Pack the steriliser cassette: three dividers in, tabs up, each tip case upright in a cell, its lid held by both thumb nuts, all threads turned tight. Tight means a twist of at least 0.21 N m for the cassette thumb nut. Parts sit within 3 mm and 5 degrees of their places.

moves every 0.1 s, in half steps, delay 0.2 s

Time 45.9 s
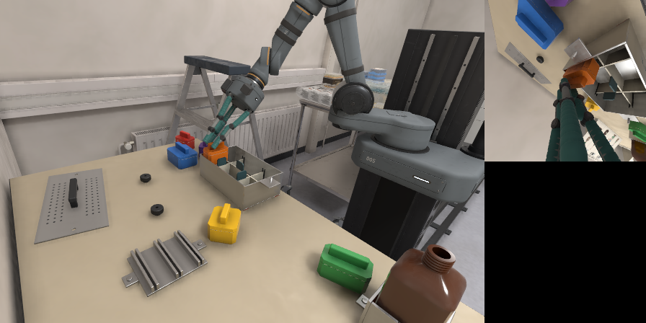C527 R481573422446572457557569545017e554472443

R500512500
R501512498
R501510498
R500510500
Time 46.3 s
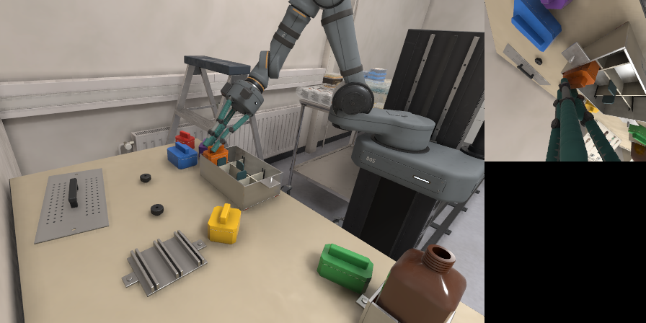C527 R481576421446572457557569545017e552473444

R500510500
R500512500
R500512500
R500512500
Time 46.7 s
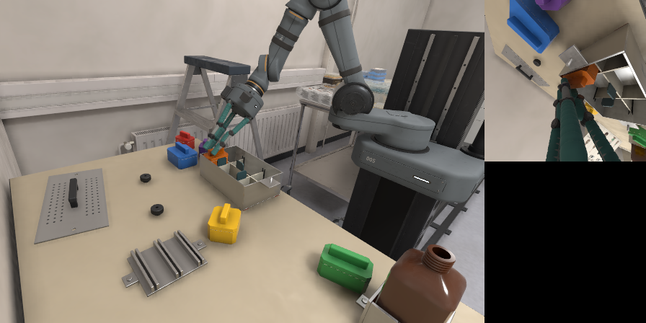C527 R481578422446572457557569545017e550474444

R501512498
R501512498
R500510500
R502510501
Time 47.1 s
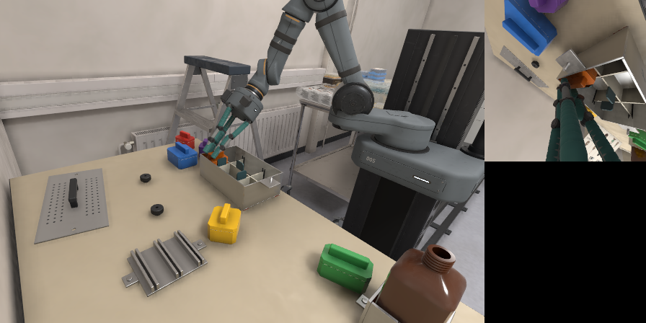C527 R481581421446572457557569545017e547475445

R502512501
R500512500
R498510499
R500508500
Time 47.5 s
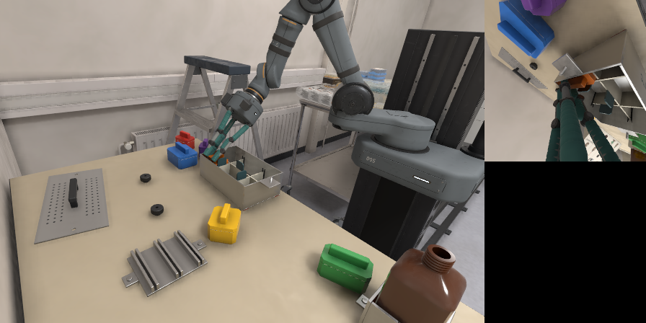C527 R481583422446572457557569545017e545477445

hold
R500504500502500501500
hold
hold
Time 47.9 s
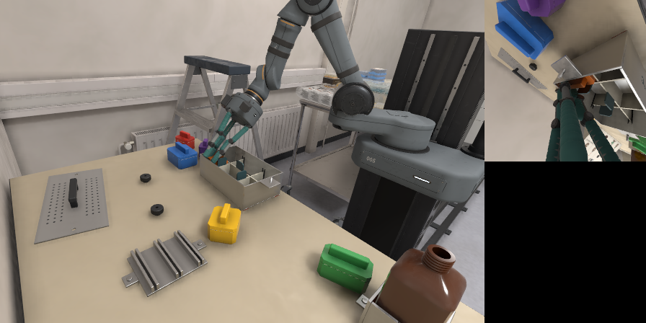C527 R481584422445572457556570544017e545477446

hold
R500502500
R500500500501500498510
R500500500500500500504
R500498500500500500500
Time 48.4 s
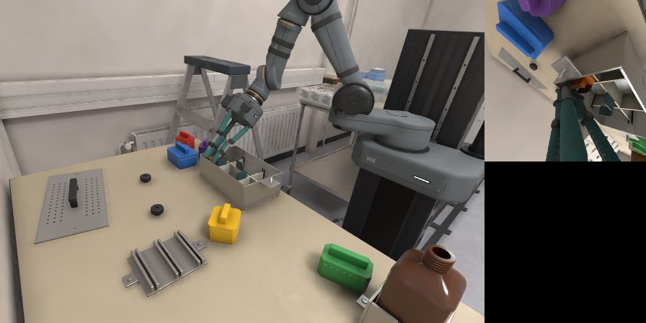C527 R481584422445572457556570545019e545477445

R499490502
R501478503
R499464504503498499500
R497454508504492498511
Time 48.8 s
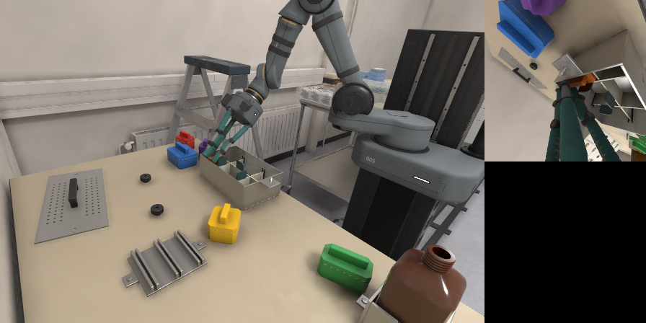C527 R482580422445572457556569545021e547476445

R493454524511482495500
R493462546519472493500
R487470566523464491500
R484482585522456488500
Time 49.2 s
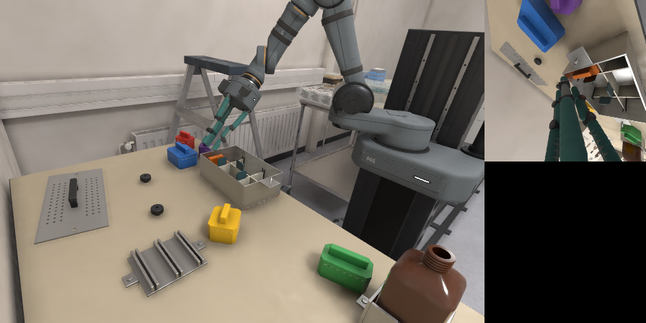C527 R481572427453577457552563557032e554473446

R483496601523450487500
R482506606523448487500
R483514597519448486500
R484524578515452488500
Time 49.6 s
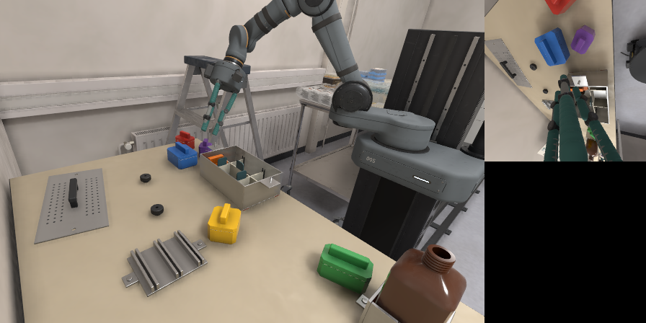C527 R476570449480589459529545584032e544480458

R487530556511462491500
R492528526506472494500
R497522508502482497500
R497512501501492498500
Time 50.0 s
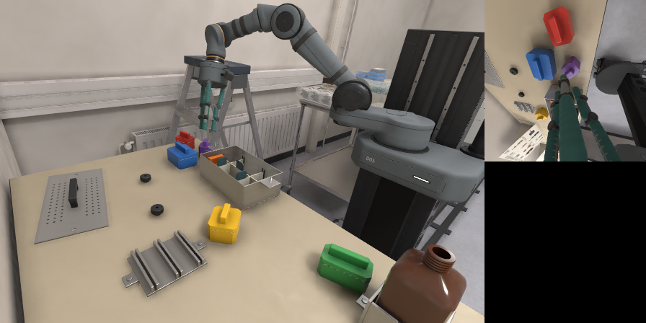C527 R474575459496592462510539592032e531495466

hold
hold
hold
R497516493502498501500
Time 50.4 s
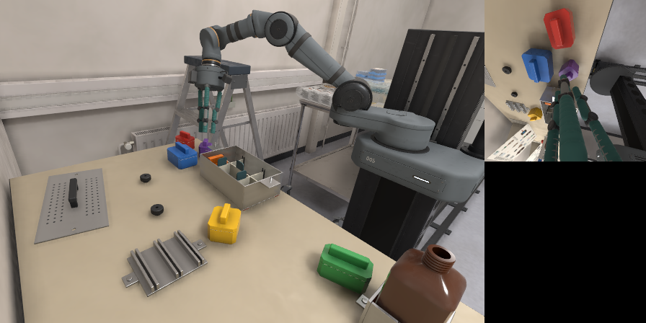C527 R474577459498592462507538592032e529498466

R495532489
R496534485
R498528489
R498522492
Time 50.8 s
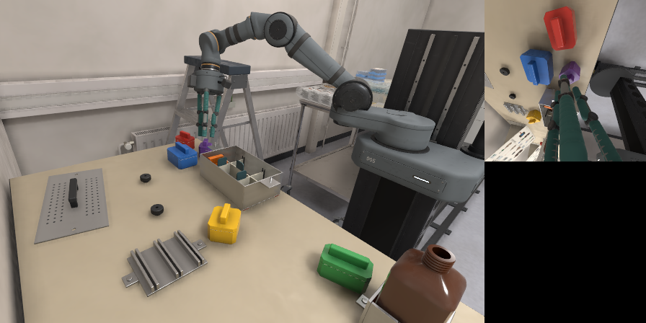C527 R473582457498593463506538593032e528499465

R498520492
R499512494
hold
hold
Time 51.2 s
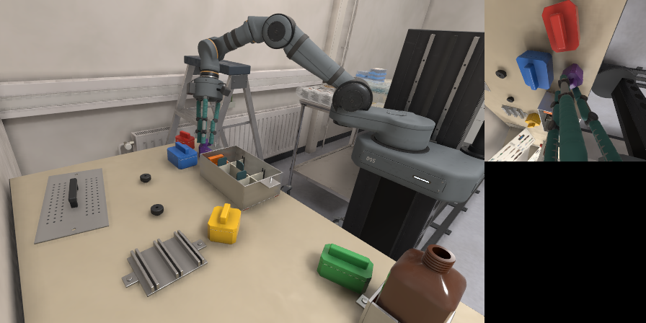C527 R473586456498593463506537593032e527499464

R500500500500500500482
hold
hold
hold
hold
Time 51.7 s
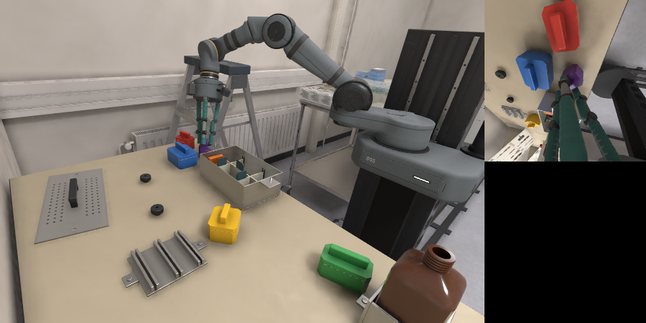C527 R473586456498593463506537593018e527499464

hold
hold
R502500501500500500506
hold
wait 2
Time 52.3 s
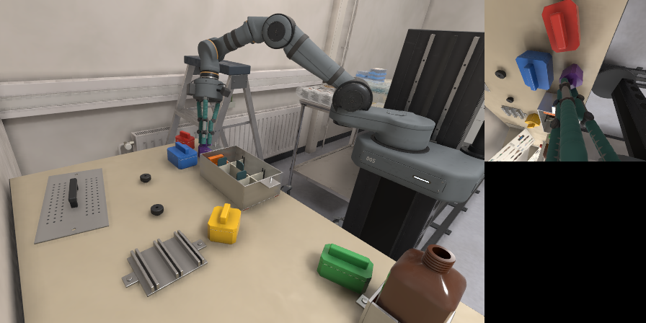C527 R473586456498593463506537593017e527499464

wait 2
R501476498500502500500
R502448497500506500500
R512420489500516500500
R523406477500528500500
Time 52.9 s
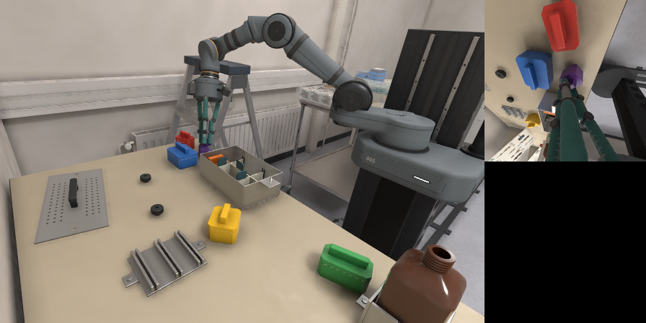C527 R473583456497593463507537592017e529496463

R541410460500540500500e582414464
R557424444498550499500
R569450433498558499500
R571478430499558497500
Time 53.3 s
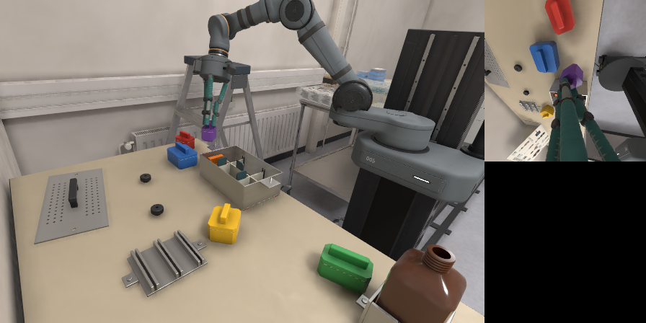C527 R480564449487593465529537588017e546478455

R563506439499554497500
R550524454498546496500
R531530472498532496500
R513526487499518497500
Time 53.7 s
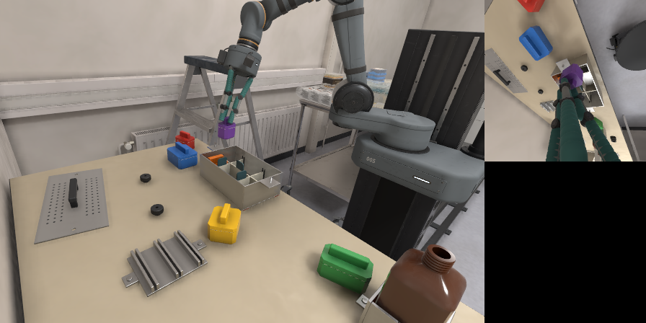C527 R495562435473593474565538566017e566468441

R505516496501508498500
hold
hold
hold
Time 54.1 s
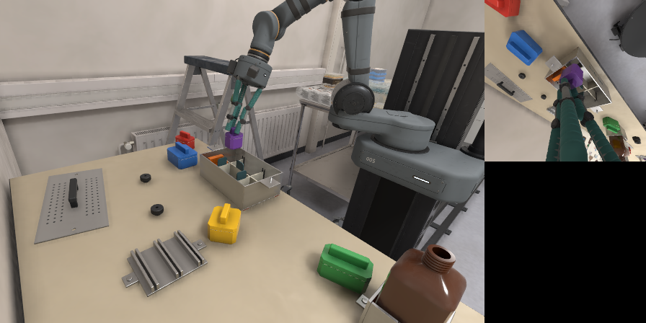C527 R497565433472593476571537560017e568468439

hold
R500502500
R502504501500502500500
R502506501
R500510500
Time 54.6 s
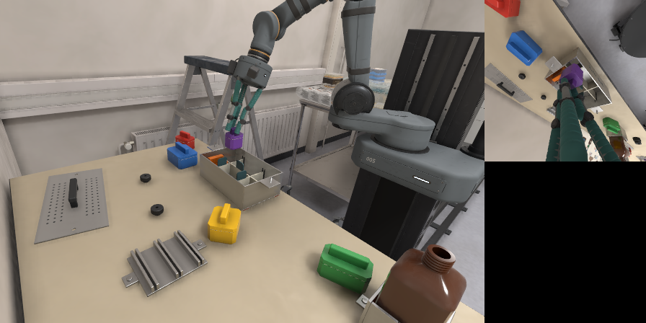C527 R497566433472593476571537559017e568468439

R500512500
R500512500
R500510500
R500510500
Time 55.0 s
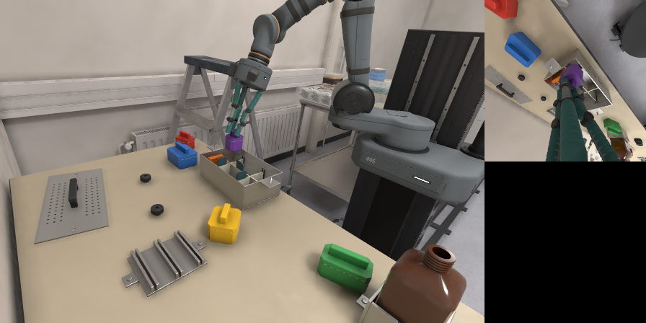C527 R497568433472593476572537559017e566468439

R500512500
R500512500
R500510500
R500510500
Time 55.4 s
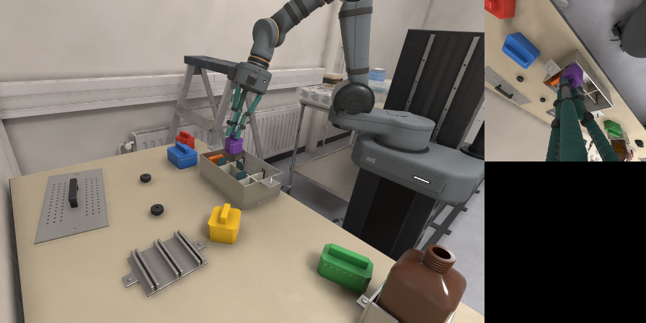C527 R497571433471593476572537559017e565469440

R500512500
R500512500
R500510500
R500510500
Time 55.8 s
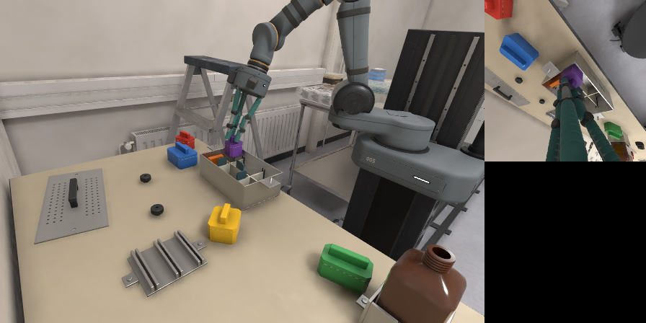C527 R497573433472593476572537559017e564469440

R500512500
R500512500
R500510500
R500510500
